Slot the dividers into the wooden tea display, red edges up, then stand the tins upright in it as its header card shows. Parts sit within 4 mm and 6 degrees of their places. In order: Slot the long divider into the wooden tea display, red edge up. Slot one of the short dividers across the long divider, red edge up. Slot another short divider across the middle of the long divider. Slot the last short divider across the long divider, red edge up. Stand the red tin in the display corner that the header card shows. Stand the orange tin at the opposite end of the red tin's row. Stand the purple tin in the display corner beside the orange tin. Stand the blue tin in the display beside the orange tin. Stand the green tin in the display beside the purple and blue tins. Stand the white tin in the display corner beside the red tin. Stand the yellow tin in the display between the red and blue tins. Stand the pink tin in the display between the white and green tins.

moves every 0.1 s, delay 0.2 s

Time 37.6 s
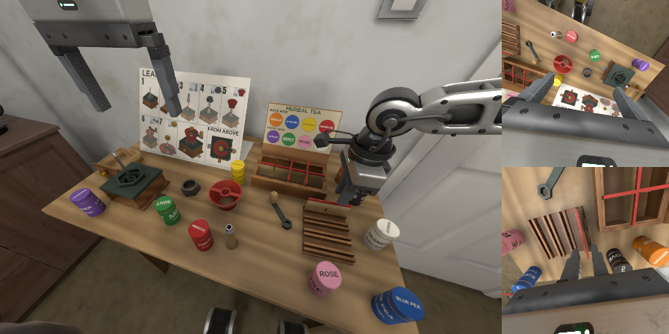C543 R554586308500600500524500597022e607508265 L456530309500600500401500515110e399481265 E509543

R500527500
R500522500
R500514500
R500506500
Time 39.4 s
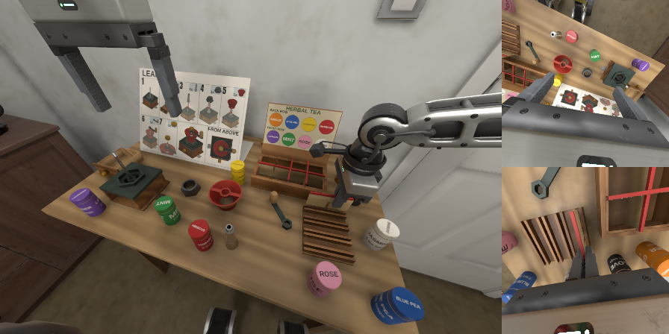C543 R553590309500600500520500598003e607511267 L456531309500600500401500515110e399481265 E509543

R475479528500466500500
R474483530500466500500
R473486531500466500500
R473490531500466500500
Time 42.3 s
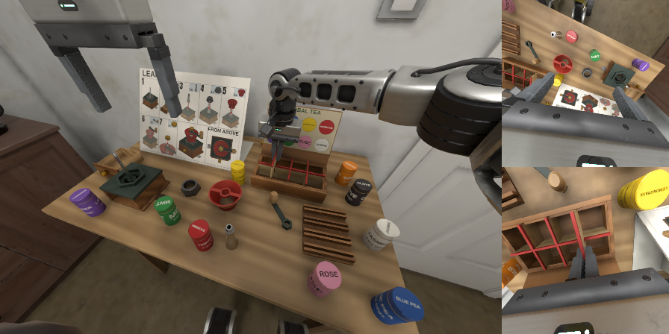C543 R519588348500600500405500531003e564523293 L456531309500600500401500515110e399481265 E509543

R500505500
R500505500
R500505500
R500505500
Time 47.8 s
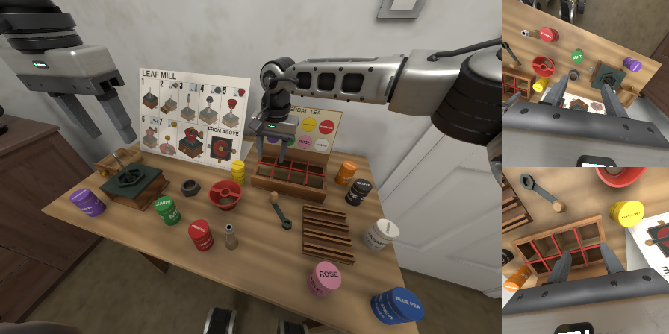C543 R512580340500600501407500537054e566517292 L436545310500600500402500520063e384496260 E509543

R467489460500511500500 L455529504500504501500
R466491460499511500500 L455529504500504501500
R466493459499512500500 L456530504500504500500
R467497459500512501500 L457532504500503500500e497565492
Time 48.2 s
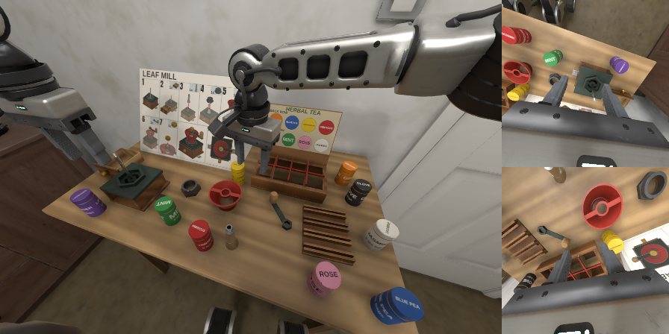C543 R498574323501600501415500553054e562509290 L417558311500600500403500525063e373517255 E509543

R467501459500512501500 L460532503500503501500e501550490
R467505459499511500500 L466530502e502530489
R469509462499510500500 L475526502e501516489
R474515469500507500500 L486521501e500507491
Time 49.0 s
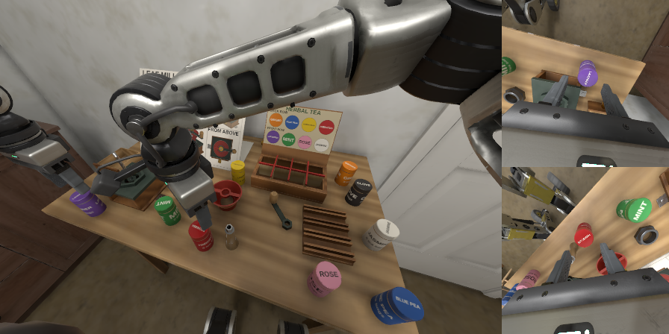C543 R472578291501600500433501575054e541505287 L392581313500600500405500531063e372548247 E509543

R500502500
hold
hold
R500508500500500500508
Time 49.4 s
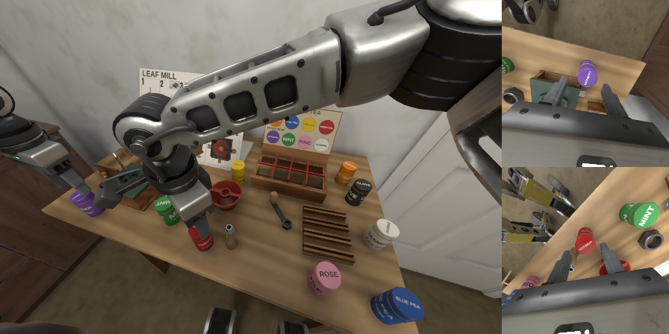C543 R471582290500600500433500575054e540506288 L392581313500600500405500531063e371548247 E509543

R499516499
R499520499
R499519500e495506501
R500514500
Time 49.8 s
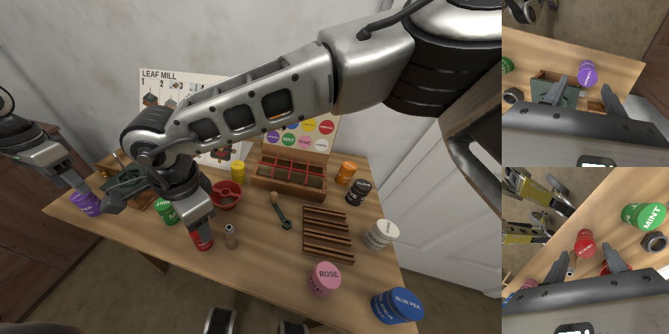C543 R471586290500600500433500575062e540508288 L392581313500600500405500531063e371547247 E509543

R500508500
R501504500
hold
hold
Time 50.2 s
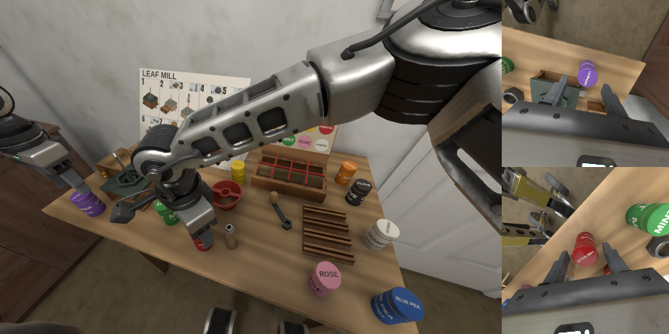C543 R471592290500600500433500575062e538510289 L392581313500600500405500531063e371548247 E509543

hold
R500500500500500500471
hold
hold
hold
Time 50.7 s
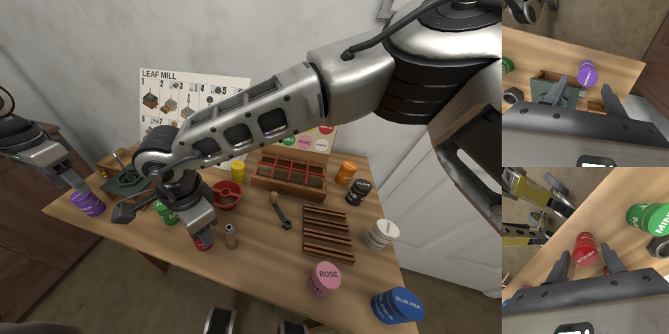C543 R471592290500600500433500575043e538510289 L392581313500600500405500531063e371548247 E509543

R500496500
R500489500
R501479503500500500490
R503470507
R508466515
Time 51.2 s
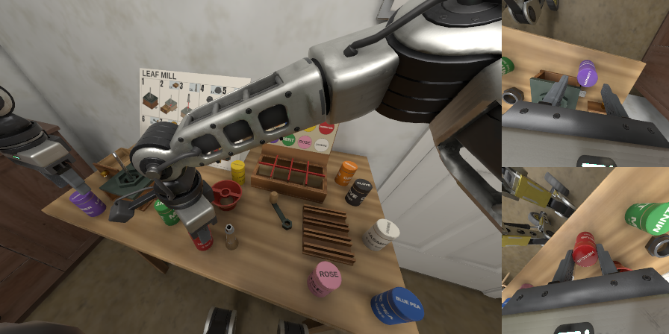C543 R471590290500600500433500575040e539509289 L392581313500600500405500531063e371547247 E509543

R515467526
R522473533
R528481537
R533486536
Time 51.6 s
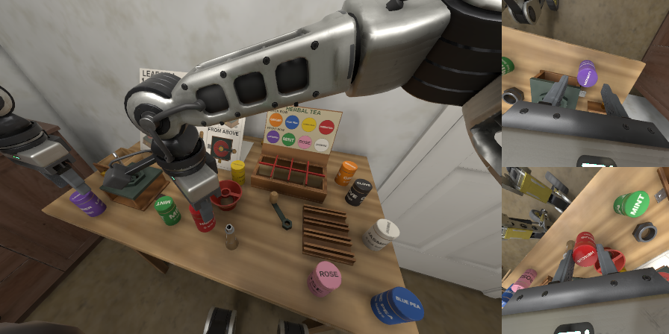C543 R475576297500600500433500575040e545505288 L392581313500600500405500531063e372548247 E509543

R537489533
R541490529
R543490525e531497496
R545491522e532496494
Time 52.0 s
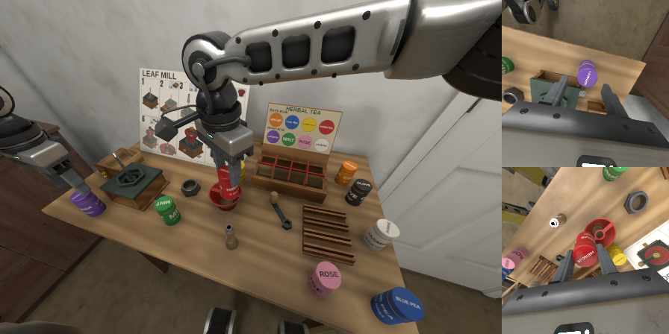C543 R489569312500600500433500575040e557504288 L392581313500600500405500531063e372548247 E509543

R546492519e533499493
R547494518e532501492
R548496518e530503492
R547499519e528505492
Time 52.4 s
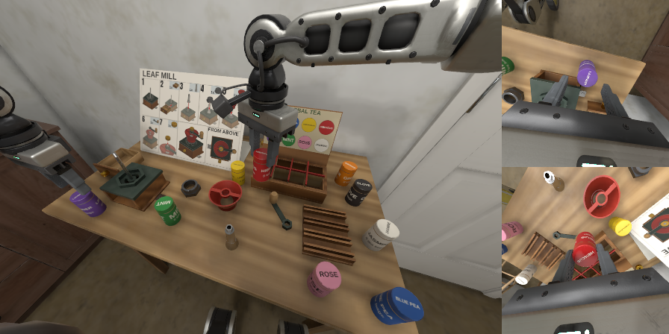C543 R509565322500600500433500575040e571504286 L392581313500600500405500531063e371548247 E509543

R547503520e524507493
R546507522e521509494
R544510522e518512496
R540514521e513510497
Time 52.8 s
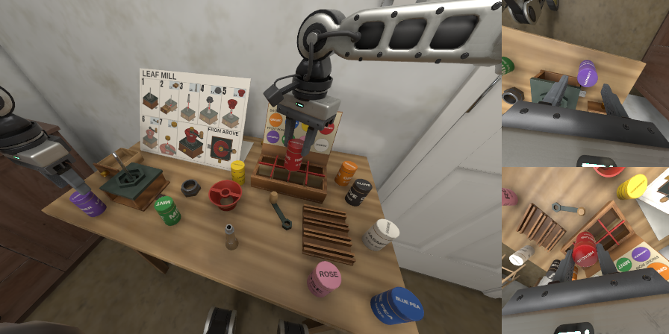C543 R530564330500600500433500575040e584506282 L392581313500600500405500531063e371548247 E509543

R533517518e509511499
R522516513
R511515506
R503511502
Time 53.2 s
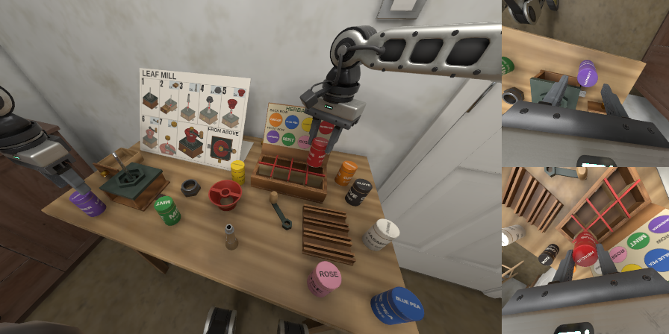C543 R547570339500600500433500575040e590511281 L392581313500600500405500531063e371547247 E509543

R500505500
hold
hold
hold
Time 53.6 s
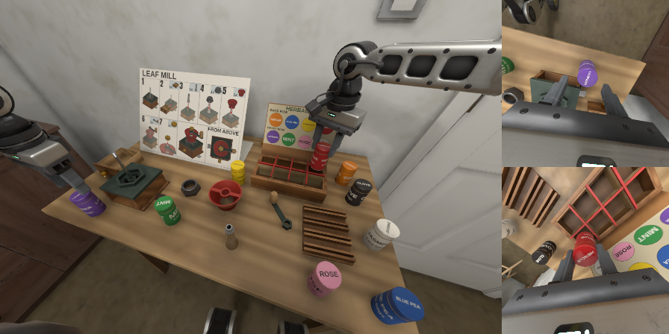C543 R550575340500600500433500575040e591513281 L392581313500600500405500531063e371547247 E509543

R500502500
R500507500
R500518500
R500528500
R500528500
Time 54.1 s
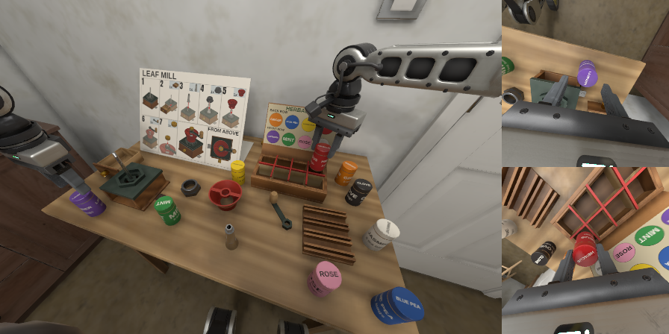C543 R550576340500600500433500575040e591514281 L392581313500600500405500531063e371547247 E509543

R500522500
R500515500
R500509500
R500504500
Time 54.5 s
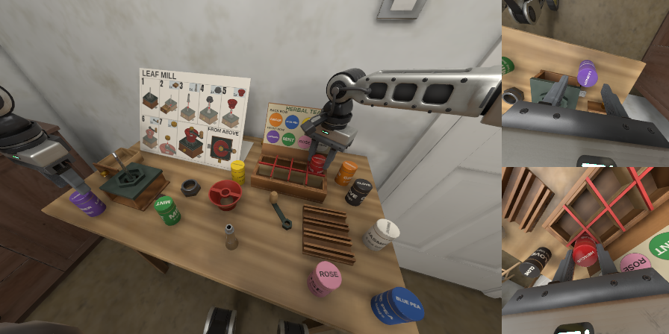C543 R550587340500600500433500575040e591519283 L392581313500600500405500531063e371547247 E509543

R500501500
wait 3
R500501500500500500510
R500501500500500500509
hold
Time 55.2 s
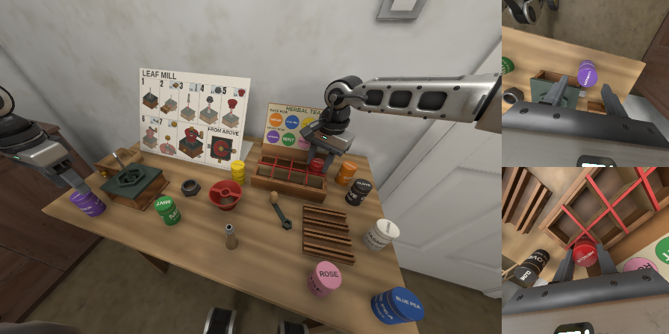C543 R550590340500600500433500575040e591520283 L392581313500600500405500531063e371547247 E509543

hold
R500495500
R500488500
R501480500500499500500
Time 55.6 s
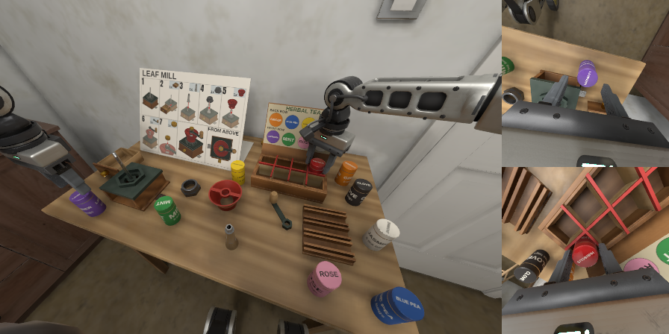C543 R550590340500600500433500575049e591520283 L392581313500600500405500531063e371547247 E509543

R504472500500496500500
R510469500500492500500
R518473499500487500500
R525480499500484500500
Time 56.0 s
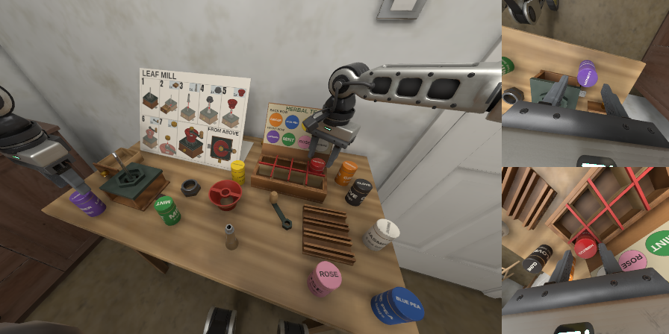C543 R551582340500600500431500573049e592517282 L392581313500600500405500531063e371547247 E509543

R529486499500483500500e513494489
R532493499500482500500
R533501499499482500500
R529510499499484500500
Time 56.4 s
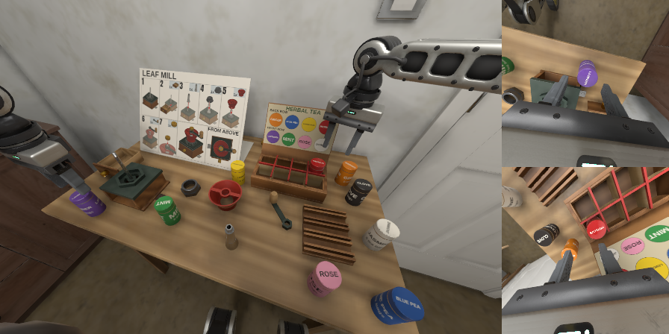C543 R561572340500600500417500556049e597514277 L392581313500600500405500531063e371547247 E509543

R521518499500487500500
R512521500500491500500
R506519500
R501513500
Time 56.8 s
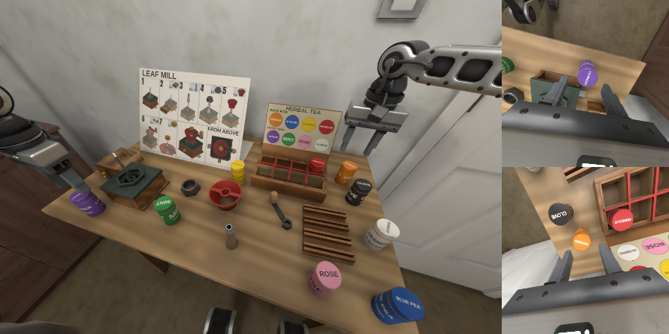C543 R573576339499600500406500534049e602517274 L392581313500600500405500531063e371547247 E509543

hold
R500501500
hold
hold
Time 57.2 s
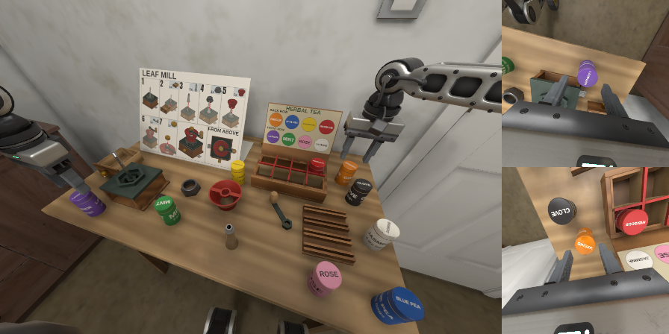C543 R574581339500600499405500531049e603519274 L392581313500600500405500531063e371547247 E509543

R500508499500500500513
R500516499
R500520499
R500520500
R500515500
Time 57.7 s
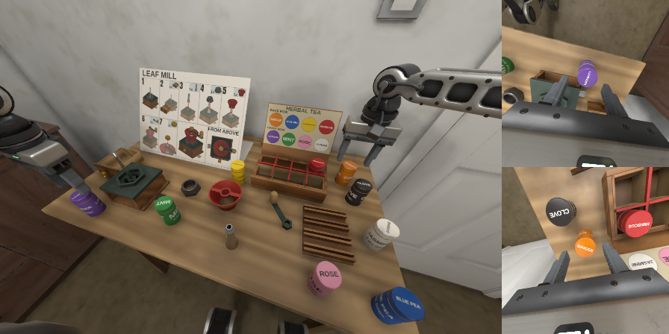C543 R574585339500600499405500531062e603521274 L392581313500600500405500531063e371547247 E509543

R500508500
R500503500
R500501500
hold
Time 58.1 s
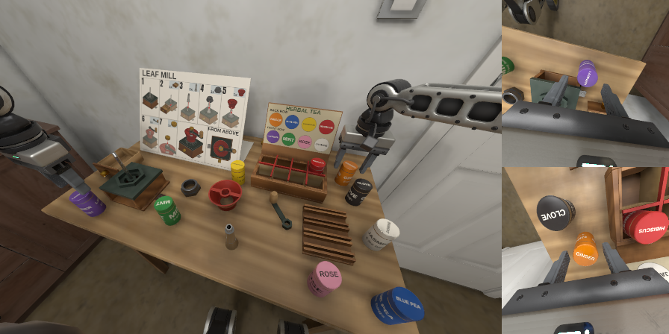C543 R574591339500600499405500531062e603524274 L392581313500600500405500531063e371547247 E509543

hold
R500500500501500500471
hold
hold
hold
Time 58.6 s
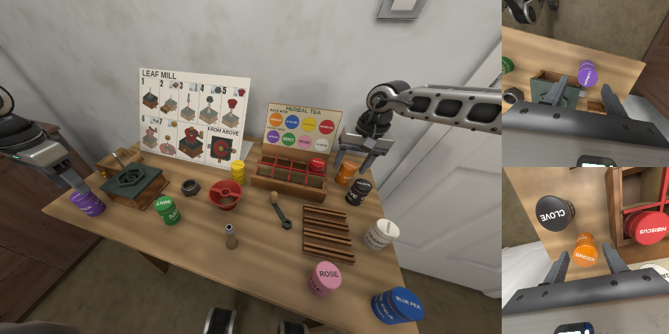C543 R574592339500600500405500531054e604524274 L392581313500600500405500531063e371547247 E509543

R500495500
R500488500
R498478501500500500490
R496468501e496483500
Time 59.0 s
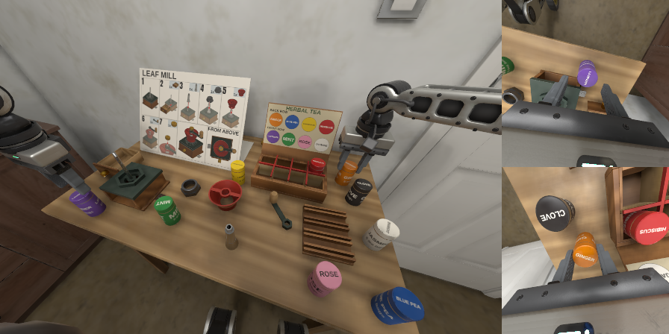C543 R574591339500600500405500531041e604524274 L392581313500600500405500531063e371547247 E509543

R489460502
R479457504
R468461507499500500500
R459470508
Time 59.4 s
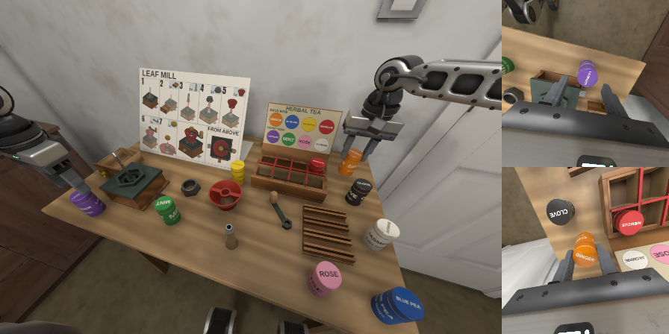C543 R572578340500600500405500531040e602517274 L392581313500600500405500531063e371547247 E509543

R453479509
R450484510
R449488511
R448492511
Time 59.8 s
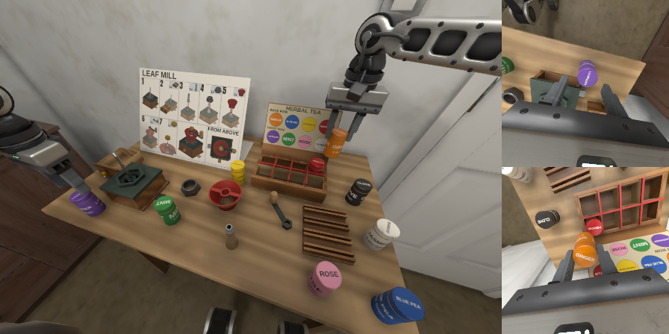C543 R555564343500600499405500531040e591511281 L392581313500600500405500531063e371547247 E509543

R447497511500500500500e454498514
R448503511
R453508510
R461514508
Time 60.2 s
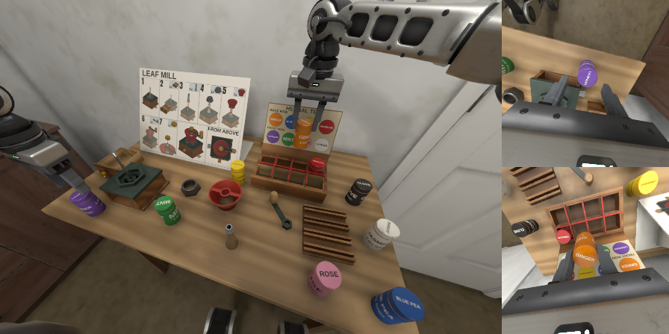C543 R532560348500600499405500531040e572510288 L392581313500600500405500531063e371547247 E509543

R473517506
R487517503
R496512501
hold
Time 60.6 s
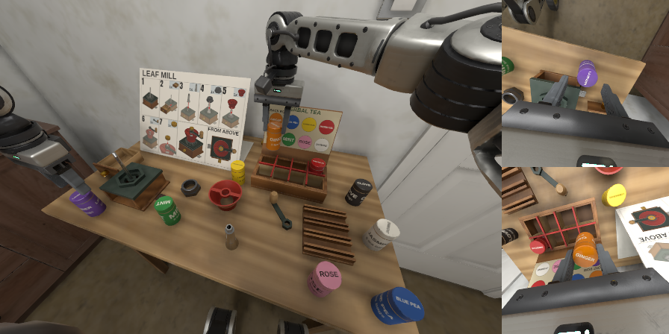C543 R515566352500600499405500531040e555515292 L392581313500600500405500531063e372547247 E509543

hold
hold
R500509500
R500519500
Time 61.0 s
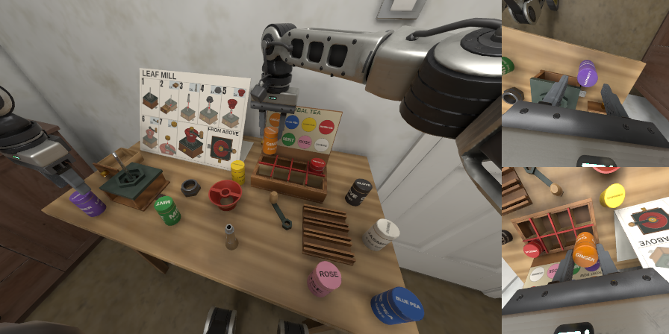C543 R514569352500600499405500531040e555516292 L392581313500600500405500531063e371547247 E509543

R500530500
R500535500
R500534500
R500527500
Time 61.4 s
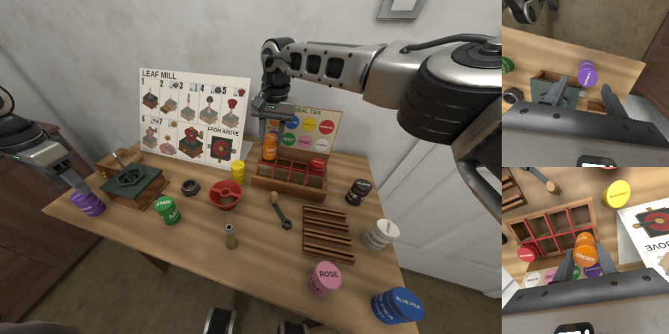C543 R514576352500600499405500531040e556520293 L392581313500600500405500531063e371547247 E509543

R500518500
R500511500
R500505500
hold
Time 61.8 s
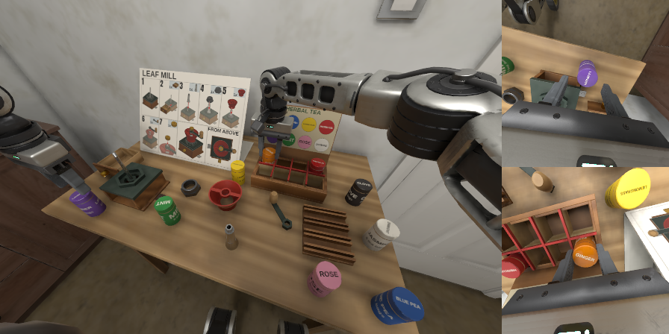C543 R514589352500600499405500531040e556526294 L392581313500600500405500531063e371547247 E509543

hold
L498508499
L496517499
L497521499500501500500
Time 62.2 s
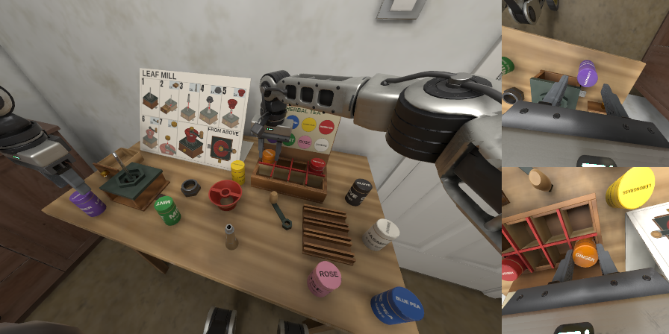C543 R514590352500600500405500531040e556526294 L392582313500600500405500531063e371548247 E509543

L499520500
L500514500
L500509500
hold
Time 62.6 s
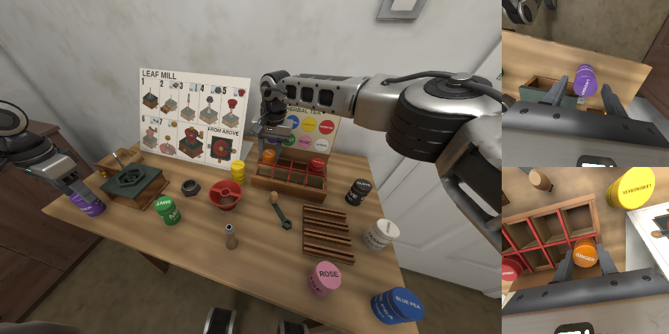C543 R514590352500600500405500531040e556526294 L391590313500600500405500531063e372551245 E509543

L500501500
hold
hold
R500501500500500500510 L500500500500500500471
R500501500500500500508
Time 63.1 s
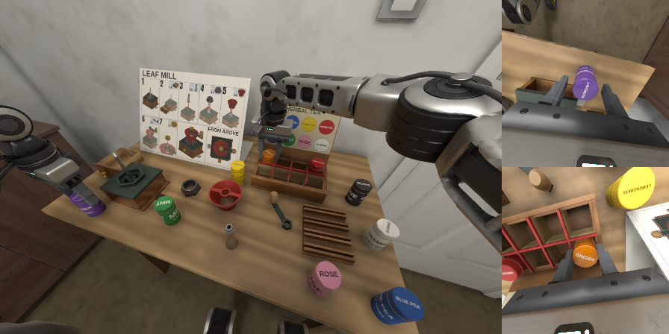C543 R514590352500600500405500531040e556526294 L391592313500600500405500531063e372552245 E509543

hold
hold
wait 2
R500498500 L500498500500500500490
R500492500e498490500 L500492500e500492500
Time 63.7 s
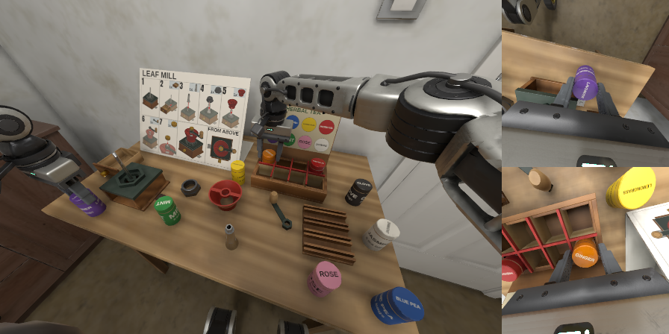C543 R514590352500600500405500531048e556527294 L391592313500600500405500531041e372552245 E509543

R500484500e498482500 L500484500e500484500
R500477500500500500500e499479500 L500478500e500480501
R500477500e500480500 L500476500e500480501
R500478500e500479500 L500477500e500479501
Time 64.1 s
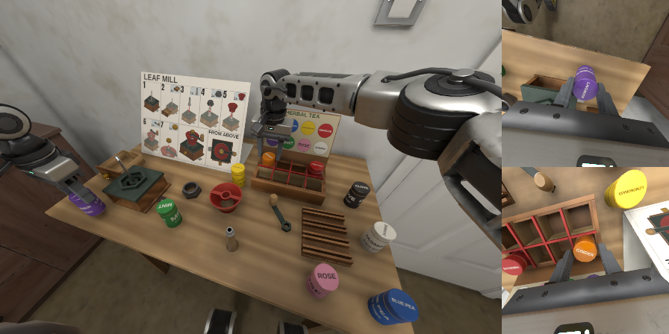C543 R514589352500600499405500531048e556526294 L391591313500600500405500531041e372553245 E509543

R500480500e500480500 L500480500e500480500
R500480500e500480500 L500481500e500480500
R500480500e500480500 L500480500e500480500
R500481500e500480500 L500481500e500480500
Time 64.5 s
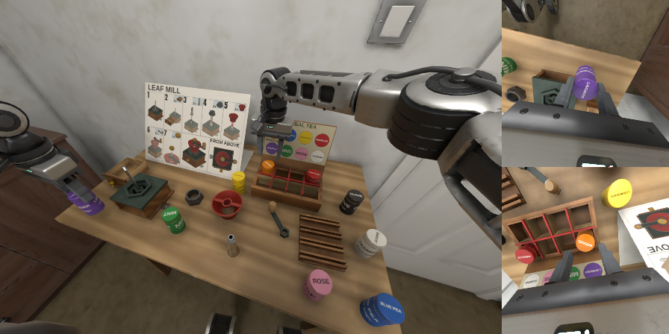C543 R514588352500600499405500531048e556526294 L391590313500600500405500531041e372553245 E509543

R500481500e500480500 L500481500e500480500
R500484500e500482500 L500483500e500481499
R500490500e500487500 L500489500e500485499
hold
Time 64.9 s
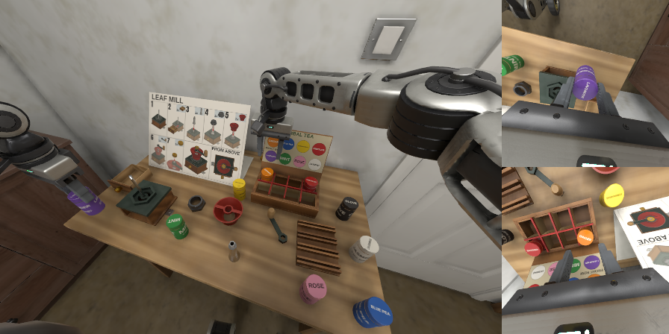C543 R514588352500600499405500531048e556526294 L391590313500600500405500531041e372553245 E509543

L500500500
L500500500
hold
hold
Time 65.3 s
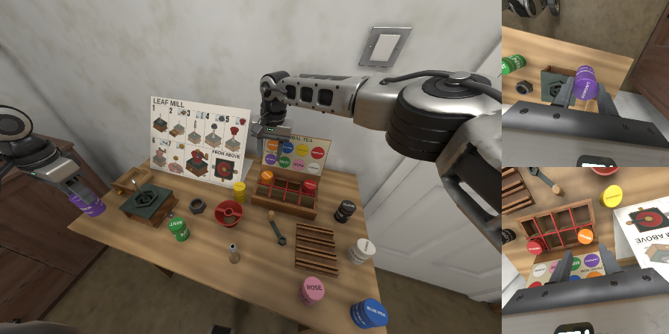C543 R514590352500600499405500531048e556526294 L391592313500600500405500531041e372552245 E509543

hold
Le502506501
Le504511502
R500500499500500500514 Le504512502
R502499495500501500500 L505500499
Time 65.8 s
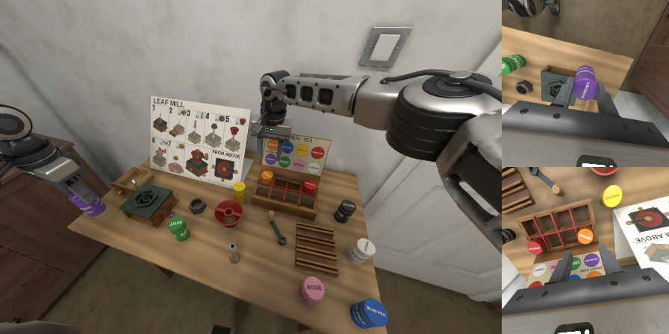C543 R514590352500600499405500531048e556526294 L391591313500600500405500531041e373553245 E509543

R506498488 L513500497
R512496479502506499500 L524500495
R517495470503512499500 L534500495
R519495466504519498500 L539499497
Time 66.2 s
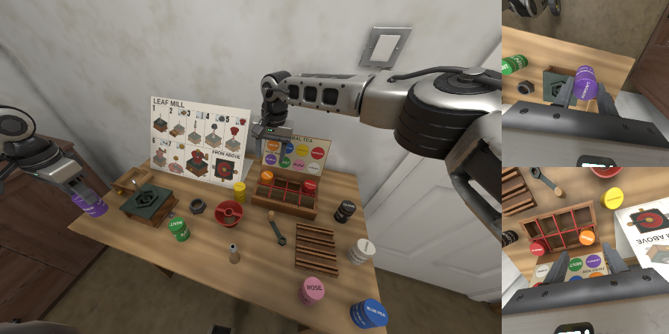C543 R515590349500600499405500532062e560524293 L393592312500600500405500531041e374556246 E509543

R519496465505524497500 L541499499e498482517
R518497467505525496500 L540500501e499482520
R515498472504522496500 L534500502e503496520
R513498476503520497500 L529499504
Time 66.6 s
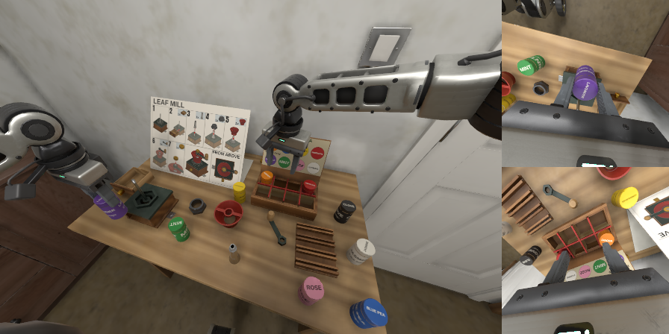C543 R523588336504600506417500556062e576516289 L409592311499600500405499531041e373551250 E509543

R512498478503519497500 L528500505
R515498474503521495500 L532500506e518525527
R520499465503527493500 L541499509e526528536
R523499459503532492500 L548498512e534528543
